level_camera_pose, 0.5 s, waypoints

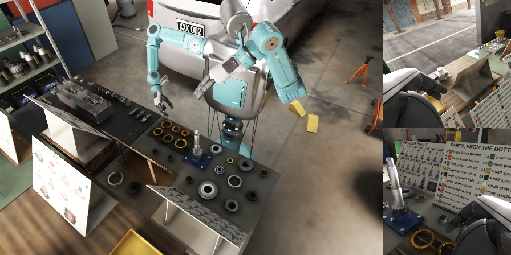R -175 931 995, 59 78 -22, -35 0 -94, 36, tips 15 11 125, 15 82 125, 6 44 74. L 43 463 606, -31 88 35, 76 0 65, 96, tips 15 12 123, 21 -106 124, 4 -106 125. Base. Camera 1105, -3 74 68, 100 4 0
R456733499559578478465500406036t500500500i500500500m500500500 L511616402469588535576500565096t500500500i500500500m500500500 B500500500

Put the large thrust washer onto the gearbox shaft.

R461755505560577478467500406036m500500499
